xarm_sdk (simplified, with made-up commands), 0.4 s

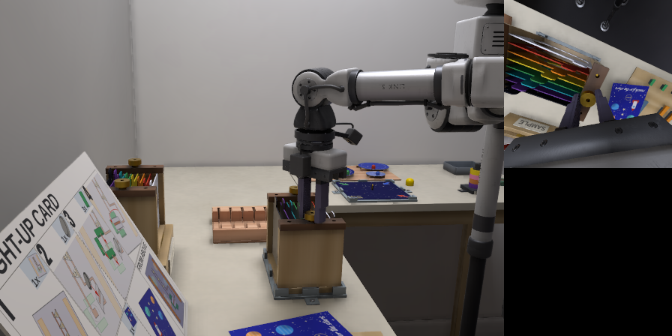R 513 248 162, -1 -1 -100, -79 62 0, 26. Base. Camera 455 1110 454, 19 -95 -24, -98 -19 1
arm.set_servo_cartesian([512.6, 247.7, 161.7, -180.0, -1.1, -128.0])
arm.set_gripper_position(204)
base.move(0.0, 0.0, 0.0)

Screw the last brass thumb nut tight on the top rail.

arm.set_servo_cartesian([513.3, 247.5, 161.7, -179.1, 0.0, -179.9])
arm.set_gripper_position(161)
